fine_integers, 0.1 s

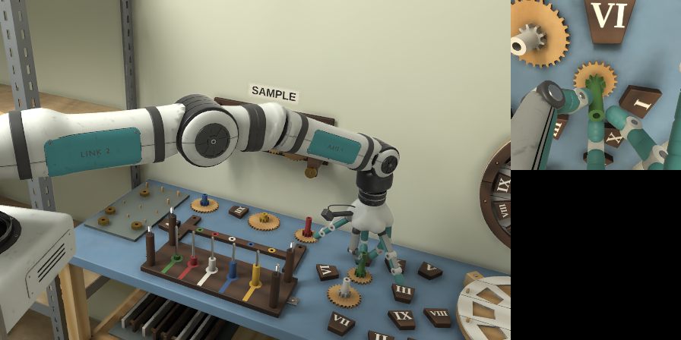R 494 -631 68, 4 -5 -100, 78 -62 6, 21, tips 0 -18 146, 112 -36 130, 11 15 147, -11 15 147, -113 -37 129. Base. Camera -422 -462 688, 90 10 -43, 14 -99 6
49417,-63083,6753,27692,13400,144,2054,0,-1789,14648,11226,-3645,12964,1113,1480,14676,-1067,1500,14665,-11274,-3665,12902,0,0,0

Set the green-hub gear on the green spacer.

49428,-63117,6693,27686,13397,145,1195,0,-1305,14645,11197,-3597,13003,817,1087,14672,-771,1106,14661,-11259,-3665,12940,-3,22,0
